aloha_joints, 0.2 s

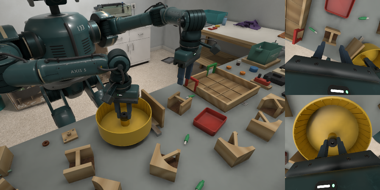R joints 95 9 -92 73 94 -91 111, 510 -2 76, 0 -1 -100, -74 -68 1, 27. L joints 108 32 -102 63 -76 95 -143, 579 245 159, 0 0 -100, 12 -99 0, 46. Torso joints 258. Base. Camera 880 -225 477, -61 52 -59, 66 75 -2
[1.885, 0.560, -1.772, 1.099, -1.323, 1.666, -2.499, 0.42, 1.656, 0.162, -1.599, 1.271, 1.649, -1.591, 1.936, 0.25, 0.258, 0.000, 0.000, 0.000]

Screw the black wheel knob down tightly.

[1.885, 0.560, -1.772, 1.099, -1.323, 1.666, -2.499, 0.42, 1.660, 0.169, -1.603, 1.280, 1.652, -1.579, 2.444, 0.20, 0.258, 0.000, 0.000, 0.000]
